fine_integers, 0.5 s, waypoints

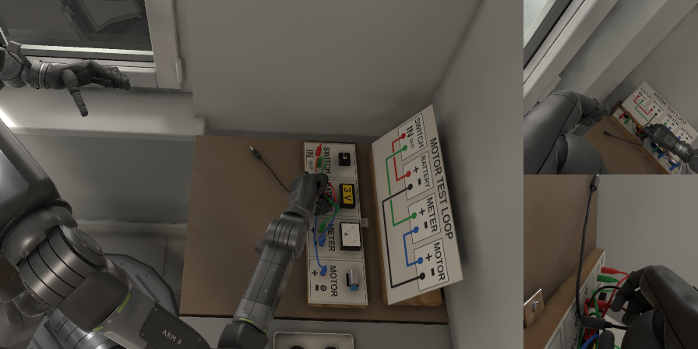R 570 -300 62, 78 -25 -57, 39 91 14, 13, tips 18 27 107, 18 67 108, 6 44 74, -10 40 66, -21 39 60. L 309 165 191, 7 -99 -15, -100 -7 -6, 96, tips 15 12 123, 21 -106 124, 4 -106 125, -13 -107 122, -28 -104 102. Base. Camera -4 -612 1202, 38 34 -86, 73 -68 6
57009,-30036,6200,5158,21116,-836,1269,1755,2740,10677,1774,6659,10776,649,4359,7399,-996,4019,6632,-2100,3891,5985,30900,16478,19052,13474,-13292,12281,9600,1501,1202,12307,2110,-10568,12423,400,-10621,12529,-1255,-10689,12155,-2815,-10437,10222,0,0,0

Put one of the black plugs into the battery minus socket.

57248,-30483,6056,5142,21100,-854,640,1755,3240,10677,1774,6159,10776,650,4360,7410,-1000,4027,6627,-2070,3883,5992,30909,16497,19042,13468,-13277,12281,9600,1499,1198,12309,2112,-10565,12424,399,-10619,12530,-1256,-10691,12154,-2816,-10436,10223,-2,-4,0
